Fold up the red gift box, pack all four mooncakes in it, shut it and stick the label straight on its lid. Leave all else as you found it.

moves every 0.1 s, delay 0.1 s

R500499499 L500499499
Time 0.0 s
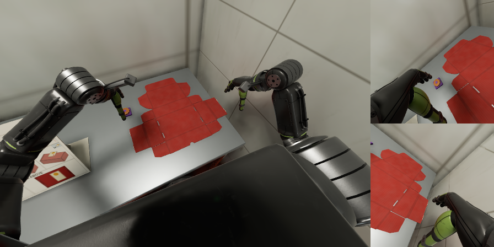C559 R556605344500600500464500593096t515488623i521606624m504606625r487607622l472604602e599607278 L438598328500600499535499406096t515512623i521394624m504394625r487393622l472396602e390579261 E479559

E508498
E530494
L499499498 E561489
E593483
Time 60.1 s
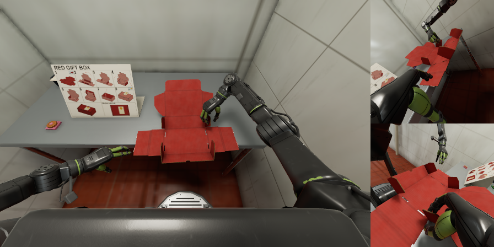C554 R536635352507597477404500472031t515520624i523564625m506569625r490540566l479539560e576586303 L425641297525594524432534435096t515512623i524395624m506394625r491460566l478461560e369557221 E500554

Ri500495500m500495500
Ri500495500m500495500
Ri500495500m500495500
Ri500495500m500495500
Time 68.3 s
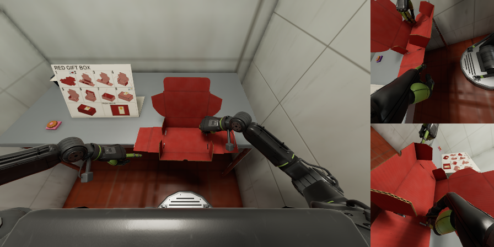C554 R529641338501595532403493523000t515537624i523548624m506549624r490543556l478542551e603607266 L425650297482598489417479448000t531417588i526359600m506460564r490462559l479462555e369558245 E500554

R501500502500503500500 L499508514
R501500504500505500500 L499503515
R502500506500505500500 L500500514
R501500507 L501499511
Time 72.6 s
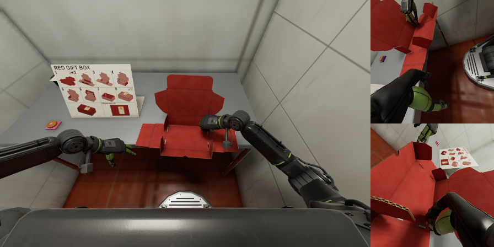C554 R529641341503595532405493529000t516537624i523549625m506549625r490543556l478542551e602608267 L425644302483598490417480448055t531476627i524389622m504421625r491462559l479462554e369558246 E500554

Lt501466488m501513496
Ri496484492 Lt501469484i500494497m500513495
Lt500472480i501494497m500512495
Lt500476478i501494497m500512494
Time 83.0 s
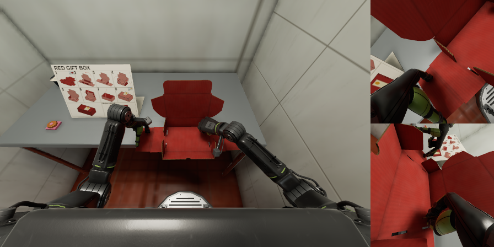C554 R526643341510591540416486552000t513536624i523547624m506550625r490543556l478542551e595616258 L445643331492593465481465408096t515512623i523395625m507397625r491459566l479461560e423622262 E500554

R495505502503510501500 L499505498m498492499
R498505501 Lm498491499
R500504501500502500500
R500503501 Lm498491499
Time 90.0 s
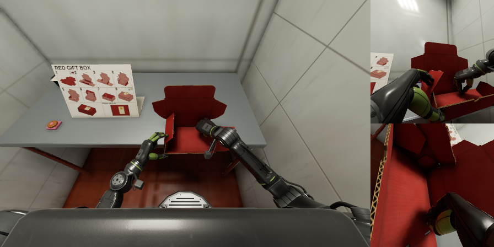C554 R526645342514589543421484560000t514536624i523548624m506549624r490543556l478542551e590620255 L479632315573549547505565424067t515493626i524411626m506413625r490459565l478461559e424620204 E500554

L502500505t502471493i499518498m500515497r500500497l501499497
L501501504t502478493i499521497m500519497r500500497l501499497
L500501504500501502500t500491497i500514498m500513499r500500497
L500501505t498502501i500504500m500505501r500500497l500500498
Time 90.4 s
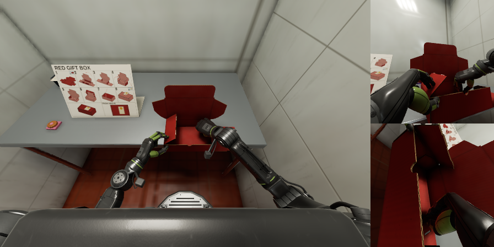C554 R526645342514589543422484560000t514536624i523548624m506549624r490543556l478542551e590620255 L479631316573549548504566425024t518467622i523429625m506427623r490460561l479460555e423620205 E500554

L501502505501501502500t498508501i501497500m500500501l500500498
L501502505t497508501m500498501r500499498l500499498
L501502505t498507501i500496501m500497501l500499499
L501502504t498505501i500497501m500497502r500498500
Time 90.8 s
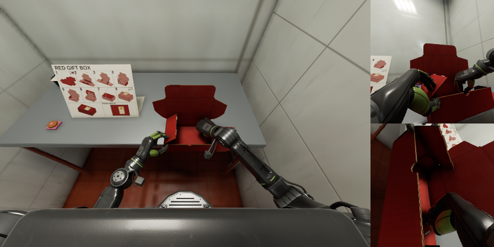C554 R526645342514589543422484560000t514536624i523548624m506549624r490543556l478542551e590620255 L479630317573549548503567426032t517475623i524428624m506428624r490459558l479459552e423621207 E500554

L501502504500501501500t499505500m500497501r500499501l500500502
L501501504501501502500t499504500i500498500r500500502l500501502e496501505
Lm500498501r500501503l500501503e496500504
Lt499502501r500501503
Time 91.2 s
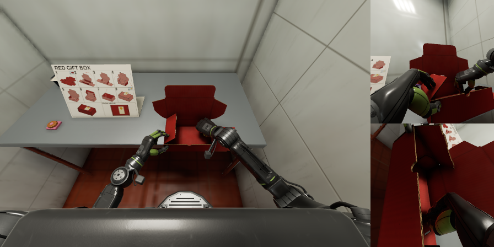C554 R526645342514589543422484560000t514536624i523548624m506549624r490543556l478542551e590620255 L479630318573550548502568427040t516481624i523425625m506425625r490458560l478460554e421621208 E500554

Lr500501503l501501502
L500502502t499502500m500499500l501501502
Lr500500502
Rt510530486i497489495 Ll500500501
Ll500500501
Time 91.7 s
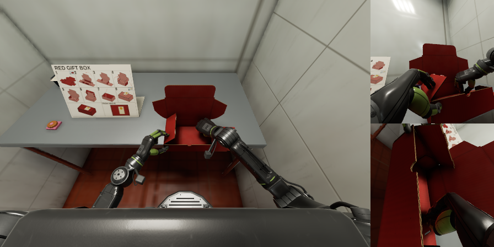C554 R526645342514589543422484560000t514536624i523548624m506549624r490543556l478542551e590620255 L479630318573550548502568427044t516483624i523424625m506424625r490459564l479461557e421621208 E500554

L501502502t499498500m500501500
L503503502498501503500t499495500i500502500m500502500r500500499l500499499
R499507498 L506504502497502505500r500500497l500499498e470494516
L507505502496503506500l500500498e475495517
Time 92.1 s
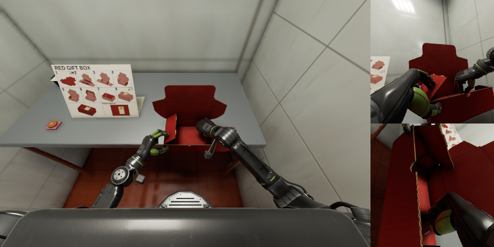C554 R526645342514589543422484560000t515536624i524548624m506549624r490543556l478542551e590620255 L480630318572552546500567426043t516483624i523425625m506424625r490459563l479460557e415619211 E500554

L508504502495504507500t499498500r499500497l500500498e493500511
L509505503492505509500t499499500i500499500m501501500r499499499e523511502
L508506504489505511500t499500500l501500500e538517501
L505508505487504512500t499500500i500498500m500501501r500500501l501500501
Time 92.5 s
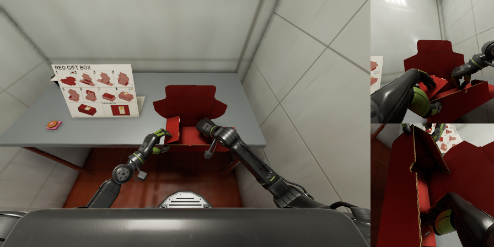C554 R526645342514589543422484560000t515536624i524548624m506549624r490543556l478542551e591620255 L483631318568563538489560421042t516482624i523426625m506424624r490459560l478460555e421622213 E500554

L502508506486503513500t500501500m500501501r500501502l501500502
L501509506485503513500t500499500
L500510506485503513500t499498500i500501500r500500501
L500510506486501514500t499496500i500502500m499502501r500500499l500500499
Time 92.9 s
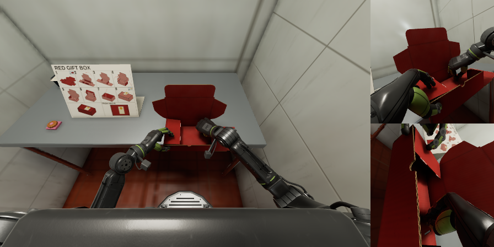C554 R526645342514589543422483560000t515536624i524548624m506549624r490543556l478542551e590620256 L483633319556580522476541412044t517484624i523424625m507424625r490460563l479460557e428627222 E500554

L500509505487499515500t499495500m499503500r500499498
L500507504490498517500m499502500l500499498e505503527
L499507503491497517500t498498500i500499500e500501526
L498508503492496517500t498499500m499501500e503502526
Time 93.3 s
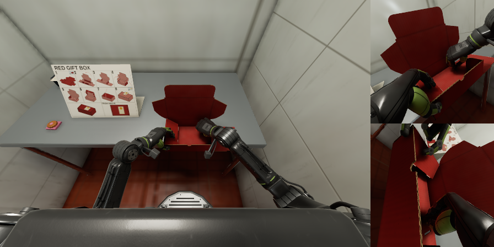C554 R526645342514589543421483560000t515536624i524548624m506549624r490543556l478542551e590620255 L483635320537592509470521407042t517482625i523426625m507424625r490459561l478460555e430628233 E500554

L498507503493496517500t498500500m499500500r500500501l500501501e503501527
L498505503494496514500i500499500e500499524
L497505502496497510500r500501502l501501502e498498517
Lm500502500
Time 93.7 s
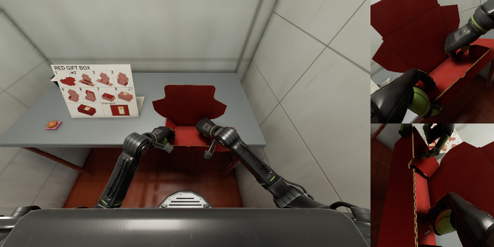C554 R525645342514589543421483560000t515536624i524548624m506549624r490543556l478542551e590620255 L483637320517598503473508404045t516484625i523425625m507423625r490459562l478460556e431628242 E500554

Lt500495499i500501500m500503500l501500500
Lt500494499i500502500r500499499l500499499
Lm499504500r500499498l500499498
L496502501498502501500m499503500r500499498
L493501502498508502500t499497500
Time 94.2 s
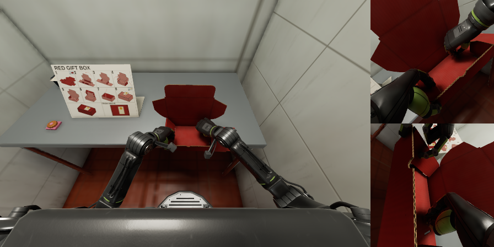C554 R525645342514589543422483560000t515536624i524548624m506549624r490543556l478542551e590620255 L482637320515599502473506404043t516483624i523426625m507424625r490459561l479460555e430628243 E500554

L490501502499514503500t499498500i500499500m500502500
L489501501499517502500t499499500i501500500m500503500r500500501l500500501
L489500501498517502500r500501502
L490500501499517503500t499500500i500501500l500501502
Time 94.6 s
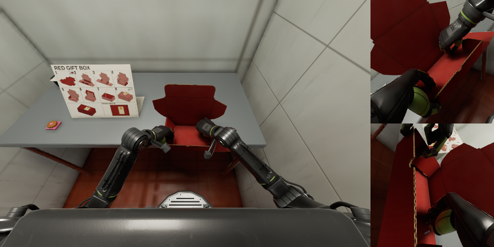C554 R525645342514589543422483560000t515536624i524548625m506549624r490543556l478542551e590620255 L480637320512599498453504412041t516481624i524426625m507423626r490459561l478460555e422625248 E500554

L490500502499517503500r500501502
L491500502500517503500
L493500502500517502500m499504499l501500501
L494500503501518502500t500501500i500497500m499501499r500500502l500500502
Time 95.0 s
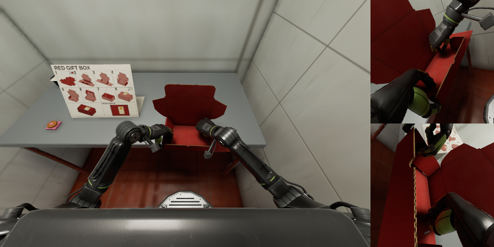C554 R525645342514589543422483560000t515536624i524548625m506549624r490543556l478542551e590620255 L477637320507600495432502427041t515481624i524427625m508423626r490460563l478461557e415621253 E500554

L494500503501518503500m499501499l500500502
L494500502500512502500m498502499r500500502
L496500501500505501500
hold
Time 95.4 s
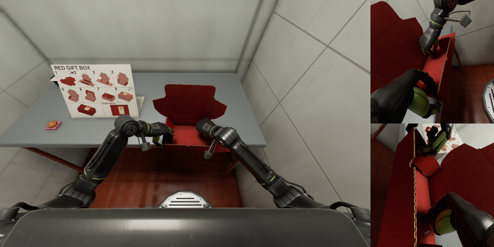C554 R525645342514589543422483560000t515536624i524548625m506549624r490543556l478542551e590620255 L476637321504600495418500443044t515482624i524424625m507421626r490460566l478461559e412619257 E500554

Lm499504499
R500499500500500500500 L500499500500500500500m499505499
hold
L499500500m500505499
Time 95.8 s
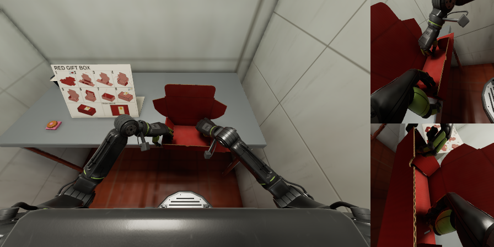C554 R525644342514589543421484560000t516536624i524548625m506549625r490543556l478542551e590620255 L476637321504600495417501444044t515482624i524424625m506422625r490460566l478461559e412619257 E500554

hold
Lm500505499
R500502499 L498500499500501501500
R500504499 L496500499500503501500
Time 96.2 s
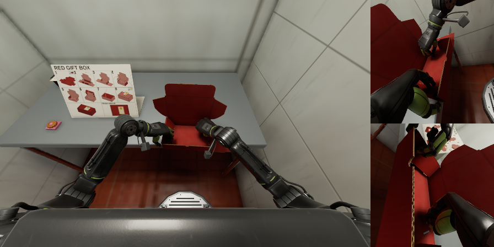C554 R525645342514589543421484560000t516536624i524548625m506549625r490543556l478542551e590620255 L476637321504600496417501444044t515482624i524424625m506423625r490460566l478461559e412619257 E500554

R500506498499500501500 L495500499500505501500m500505499
R500508498498501501500 L495499499500506501500m500506499
R500509497 L495500500500508501500
L495501502500513501500
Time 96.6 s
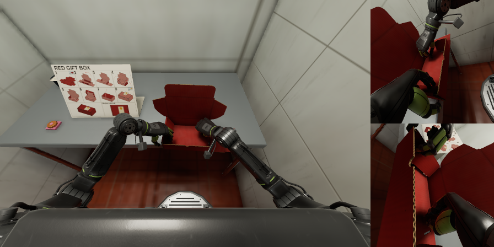C554 R525645342514589543422483560000t515537624i524548625m506549625r490543556l478542551e590620255 L475637321503600496412501452044t515482624i524424625m506423625r490460566l478461559e410617259 E500554

L496500504501516501500
R500509498 L496500505502517501500m500506499
L496500506502518501500
L497500506502518501500
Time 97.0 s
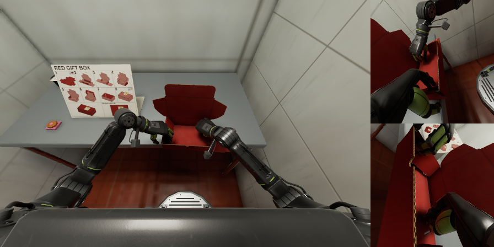C554 R525645342514589543422483560000t515537624i524548625m506549625r490543556l478542551e590620255 L474637323501600498403501477043t515482624i524424625m507425625r490460566l478461559e409614265 E500554

L498500507502516501500m499504499
L500501508501514501500
L504502510500511502500m499502500
L508502511500507502500
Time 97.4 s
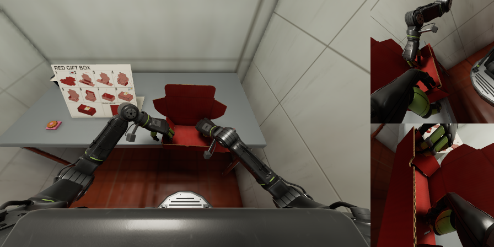C554 R525645342514589543422483560000t515537624i524548625m506549625r490543556l478542551e590620255 L475637326499600499400499498042t515482624i524424625m506427625r490460566l478461559e411612272 E500554

L510502510500505501500
L508502508m500499500
L506501506500502500500
hold
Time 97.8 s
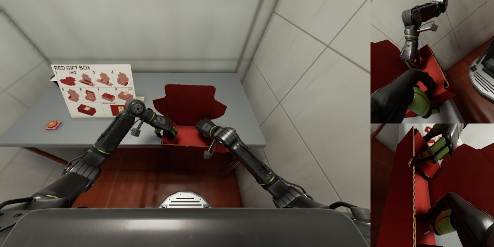C554 R525645342514589543422483560000t515537624i524548625m506549625r490543556l478542551e590620255 L478638329498600499400498503042t515482624i524424625m506426625r490460566l478461559e415611276 E500554

Lm500499500
hold
Lm501499500
hold
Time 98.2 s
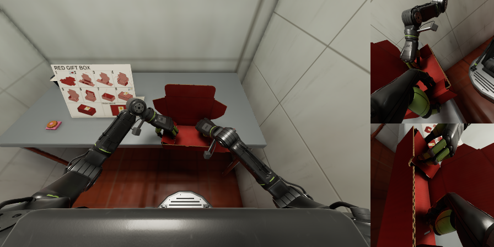C554 R525645342514589543422483560000t515537624i524548625m506549624r490543556l478542551e590620255 L478638330498600500400498503043t515482624i524424625m506425625r490460566l478461559e415611276 E500554

hold
L500500500m500499501
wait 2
L498500502500501501500t500495500i500505500
L497501504
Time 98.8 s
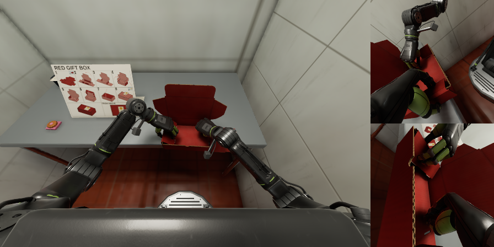C554 R525645342514589543422483560000t515537624i524548625m506549625r490543556l478542551e590620255 L478638330498600500400498504043t515481624i524424625m507423626r490460566l478461559e415611277 E500554

R500508497 L496501505500502500500t500495500i500499500m500501499
L496500506t500496500i500499500
R500508498 L495500506500501500500t500496500
L496500504501502500500t500496500
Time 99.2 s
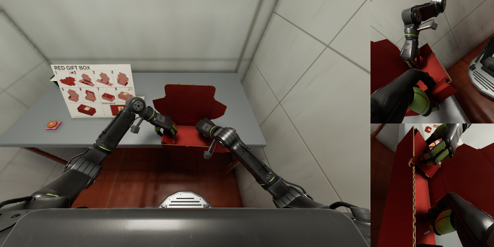C554 R525645342514589543422483560000t515537624i524548625m506549625r490543556l478542551e590620255 L476639332498600499400498506038t515475624i524423626m507422625r490460566l478461559e415610278 E500554

L496500503501501501500t500496500i499501500m499500500
Lt500497500
L497501501500500501500t500497500i499501500
Rt510530486i496488494 L497501500t500497500
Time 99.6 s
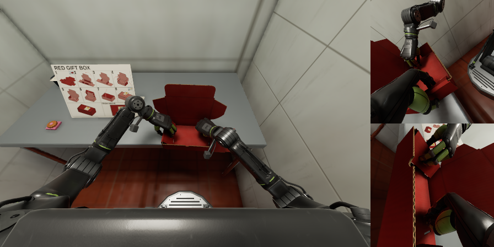C554 R525645342514589543422483560000t515537624i524548625m506549625r490543556l478542551e590620255 L475639333498600500400498507035t515471624i524421626m506421625r490460566l478461559e415609278 E500554

L497501500t500497500
L497500500500500499500t500497500i500501500m500501500
R500507497t510530486i495492496m498484490 L497499501499500496500m500501500
L496499501499499492500t499497500i500501500m500501500
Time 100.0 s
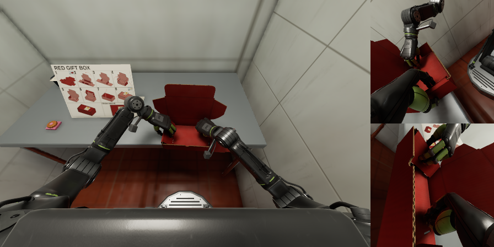C554 R525645342514589543422483560000t516536624i525548624m506549625r490543556l478542551e589620255 L474639333500600499400500508032t516468624i524420626m506420626r490460566l478461559e414609278 E500554

Ri495490495 L496498500500499490500m500501500
Ri496487493 L496498499500500489500t500497500
L497498499499500490500t500497500i500501499
L498498500499500493500t500497500
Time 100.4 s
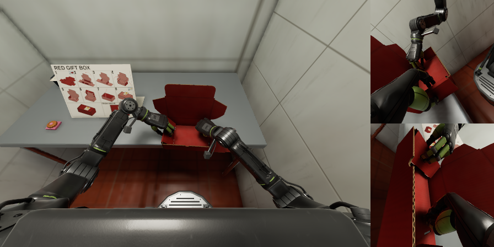C554 R525645342514589543422483560000t516537624i523548624m506549625r490543556l478542551e590620254 L474638333516599499402516507030t515464624i524419626m506419626r490460566l478461559e413611274 E500554

Lt500497500i499500500
Lt500497500m500501499
Lt500497500
Lt500497499i500503500m500504499
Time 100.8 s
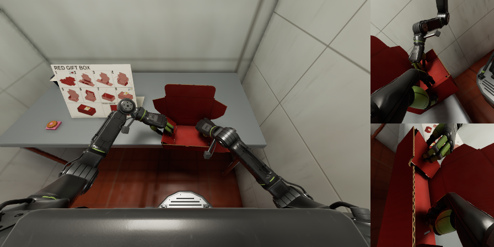C554 R525645342514589543422483560000t516537624i523548624m506549625r490543556l478542551e590620255 L474638333518598498402519507028t515462625i523418626m506419625r490460566l478461559e413611274 E500554

R500507497498500501500 Lt502485493i500510499m500510498r500500498l501500498
Lt503474487i499516498m500516496r500500497
Lt504471485i499517497m500517496r500500497l501500497
Lr500500497
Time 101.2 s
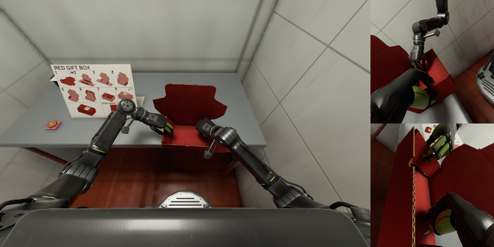C554 R525645342514589543422483560000t515537624i523548624m506549624r490543556l478542551e590620254 L473638333518598498402518507015t515456622i524425625m507426624r490460563l479461557e413611274 E500554

Lt503475487i499513497m499513496r500500497l501500498
Lr500500497l500500498
Lr500500497l500500498
L503498499t503478490i499511498m500511497l500500498
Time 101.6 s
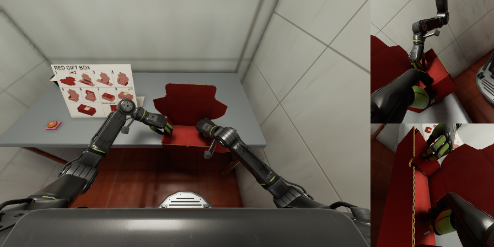C554 R526645342513589543422483560000t515537624i523548624m506549624r490543556l478542551e590620255 L473638333518598498402518507014t515455622i524426625m506426624r491460560l479461554e413611274 E500554

L504502499501500505500t502484493i499507498m500508498r500499497l500499498
L506506500501500510500t501489496i499505499m500505499l500499498
L506507500500500508500t501491496i499503499m500503499
L505510500500500505500t500493498i500502500m500502500r499499499l500499499
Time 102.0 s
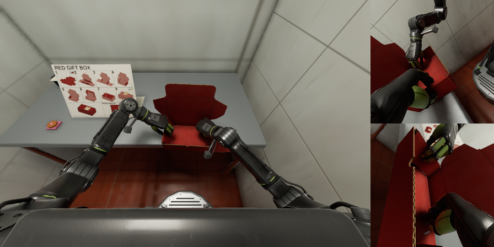C554 R526645342514589543422483560000t515537624i523548624m506549624r490543556l478542551e590620255 L474639334509600499401509507015t516457623i524426625m507426624r491459557l479460552e413610276 E500554

R500507498 L504514499t500493497i500501500
L503515499t500494498i500500501m500501500r499498499l500499499
L501515499t500493498
L501518499t500493498
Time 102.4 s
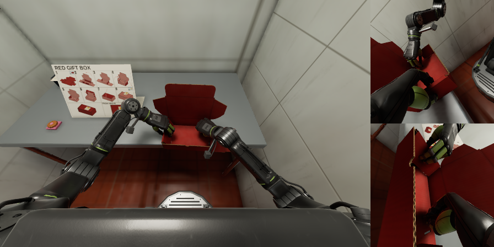C554 R526645342514589543422483560000t515537624i523548624m506549624r490543556l478542551e590620255 L474640334508600501401508508019t516460624i524425625m507426624r490457555l478458551e413610276 E500554

L501519499t500493498m499501500
L500519498t500493498
L500519498m500500501
Li500500499l500500501
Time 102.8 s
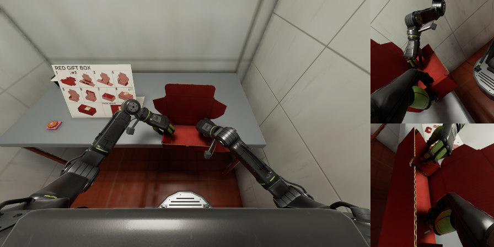C554 R526645342514589543422483560000t515537624i523548624m506549625r490543556l478542551e590620256 L474641335508600503401508508021t516461624i524425626m506425624r490457554l478458550e413611276 E500554

Lr500500503
Lm500501500l501500501
Lt500493498
Lt498500499i500496500m500497500
Lt497501500r500500502
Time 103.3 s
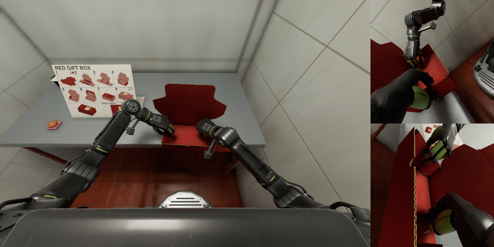C554 R526645342514589543422483560000t515537624i523548624m506549625r490543556l478542551e590620256 L474641335508600503401508508022t516461624i524424625m507425625r490457554l478458551e413611276 E500554

Lt497501500i500496500m501497500
Rt509529486i497488494 Lt498498499i500496500m501497500
Lm501497500
Lt499494498m500497500
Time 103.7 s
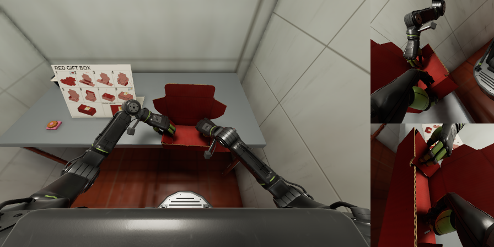C554 R525645342514589543422483560000t515537624i523548624m506549625r490543556l478542551e590620256 L475641335508600503401508508031t514465625i524418625m507420625r490457553l478458551e413611276 E500554

Lt499493498m500496500r500500502
hold
Li500501500m499500500
Li501502500
